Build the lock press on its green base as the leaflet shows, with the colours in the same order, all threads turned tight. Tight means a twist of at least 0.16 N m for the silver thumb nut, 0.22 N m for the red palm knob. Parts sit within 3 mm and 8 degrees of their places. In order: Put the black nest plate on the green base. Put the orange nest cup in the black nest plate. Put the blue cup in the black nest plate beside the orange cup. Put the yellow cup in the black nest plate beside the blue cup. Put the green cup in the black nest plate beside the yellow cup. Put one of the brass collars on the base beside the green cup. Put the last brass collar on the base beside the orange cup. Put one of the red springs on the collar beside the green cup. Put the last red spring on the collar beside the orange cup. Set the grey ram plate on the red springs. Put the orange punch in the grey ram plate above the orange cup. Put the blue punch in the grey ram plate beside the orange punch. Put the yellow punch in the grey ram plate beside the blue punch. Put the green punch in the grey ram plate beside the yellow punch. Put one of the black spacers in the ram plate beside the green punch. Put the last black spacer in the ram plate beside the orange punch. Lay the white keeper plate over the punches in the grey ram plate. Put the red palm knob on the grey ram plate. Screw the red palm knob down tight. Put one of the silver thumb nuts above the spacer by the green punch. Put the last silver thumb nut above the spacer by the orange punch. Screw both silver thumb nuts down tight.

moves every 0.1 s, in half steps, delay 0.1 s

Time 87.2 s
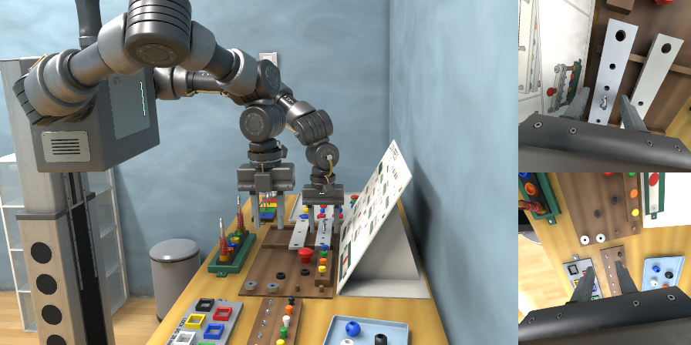C514 R501585486500600500598500482037e461486449 L538621568500600500402500518054e502520609

hold
L500500500498500500460
L500500500498500500460
L500500502500500500460
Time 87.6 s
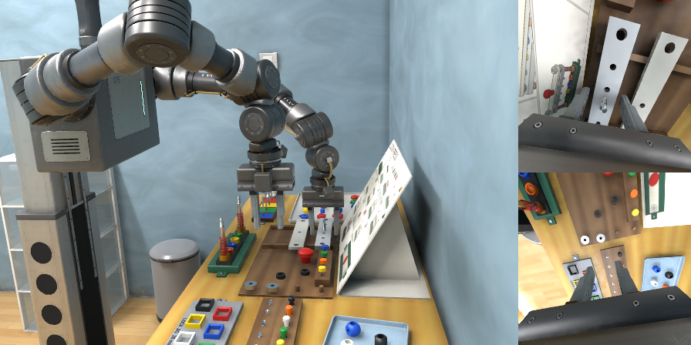C514 R501585486500600500598500482037e461486449 L538622568500600500402500518054e502521609

L500500500500500500460
hold
hold
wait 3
L500486500
